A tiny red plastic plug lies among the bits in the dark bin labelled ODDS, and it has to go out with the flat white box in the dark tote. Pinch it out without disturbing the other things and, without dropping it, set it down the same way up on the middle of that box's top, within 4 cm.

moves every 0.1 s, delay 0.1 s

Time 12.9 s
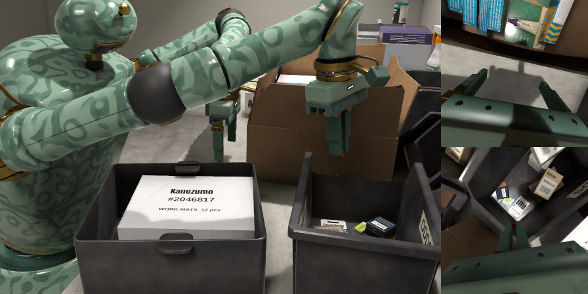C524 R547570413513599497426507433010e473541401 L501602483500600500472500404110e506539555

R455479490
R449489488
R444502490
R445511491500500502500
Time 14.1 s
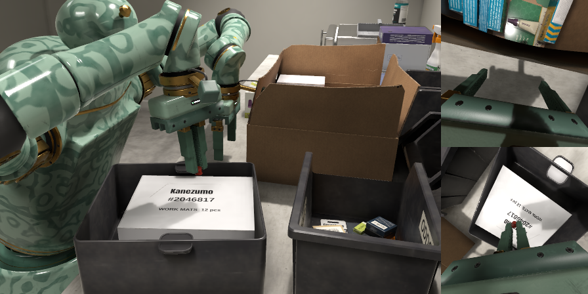C524 R487579404512599496426506433010e432541355 L501602483500600500472500404110e506540555

R497513500
R499507500
hold
hold
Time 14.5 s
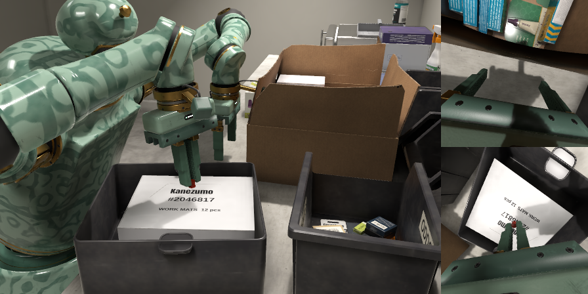C524 R486583404511599496426505433010e432543354 L501602483500600500472500404110e506540555

hold
R499506501e502506498
R499511501e503511496
R499512500e502509497
R499510500
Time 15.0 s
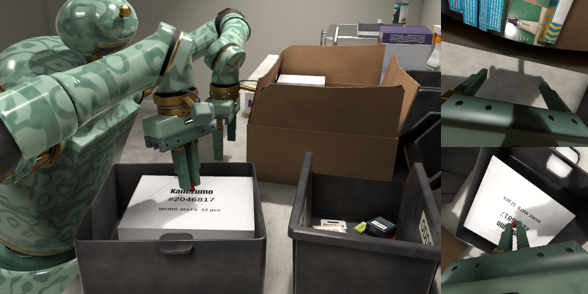C524 R486586404511599496426505433010e433546354 L501602482500600500472500404110e506540555

R499508500
R500506500
hold
hold
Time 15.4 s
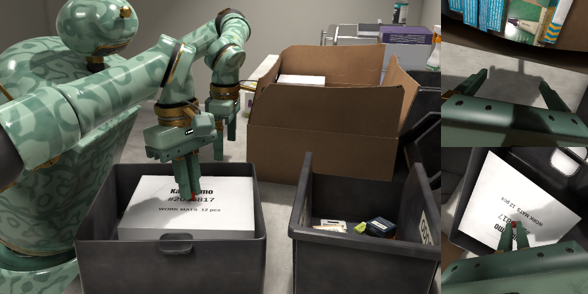C524 R486590404511599496426505433010e433547353 L501602483500600500472500404110e506540555

hold
R499500500500500500516
hold
hold
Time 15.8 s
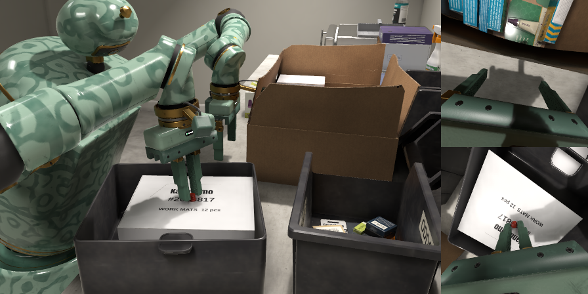C524 R486590404511599496426505433026e433547353 L501602483500600500472500404110e506540555

hold
R499495500
R499488500
R500478501500500499528
R501468500499500496500
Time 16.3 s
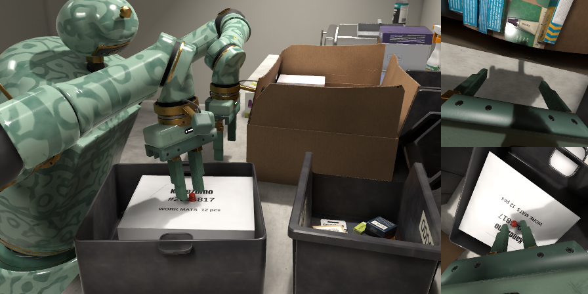C524 R486587404511599496426505433026e432545354 L501602483500600500472500404110e506540555

R503461500498500494540
R504458500498500493528
R505462500499500493533
R504469500499500494500
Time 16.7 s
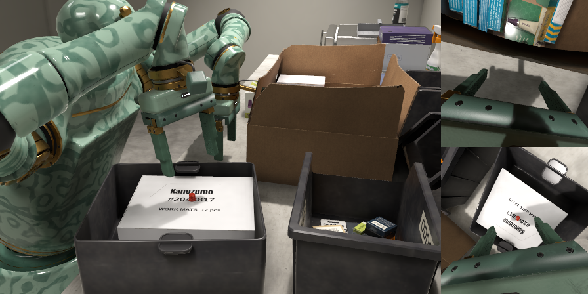C524 R488570404519598494427510433097e430537357 L501602483500600500472500404110e506540555

R502480500499500496500
R500491500
hold
hold
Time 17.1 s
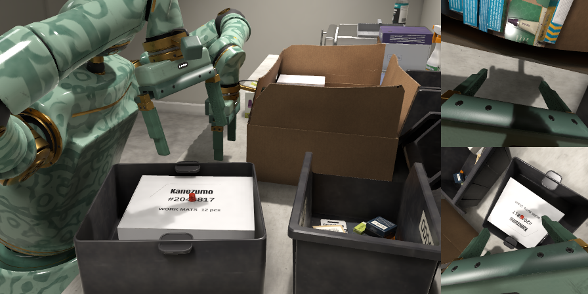C524 R489563403524597493427513433110e429535358 L501602483500600500472500404110e506540555

hold
hold
hold
hold
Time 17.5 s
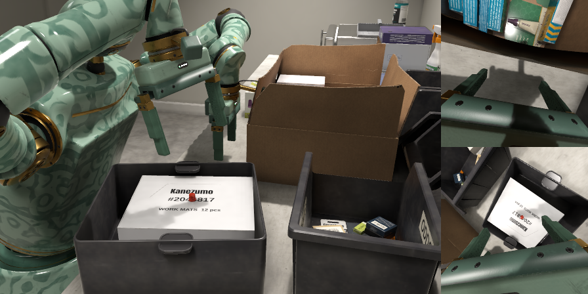C524 R489563403524597493427513433110e429535358 L501602483500600500472500404110e506540555

hold
hold
hold
hold
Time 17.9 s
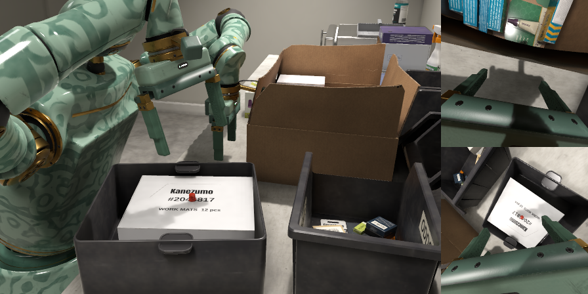C524 R489564403524597493427513433110e429535358 L501602483500600500472500404110e506540555

done
